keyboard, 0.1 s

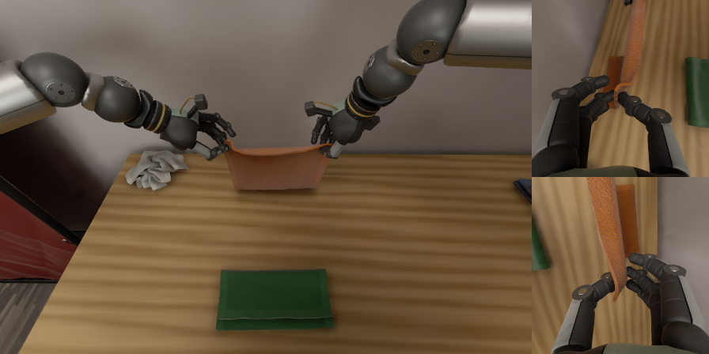R 143 388 432, -21 93 28, 5 -28 96, 0, tips 0 -3 144, 23 21 146, 0 13 149, -23 15 147. L -101 379 431, 69 68 26, 11 26 -96, 0, tips 0 4 142, 23 -24 147, 0 -11 148, -23 -24 147. Base. Head 0 49. Camera 1443, 0 75 66, 100 0 0

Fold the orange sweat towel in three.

R> f11 s13 k1 L> f10 s13 k1
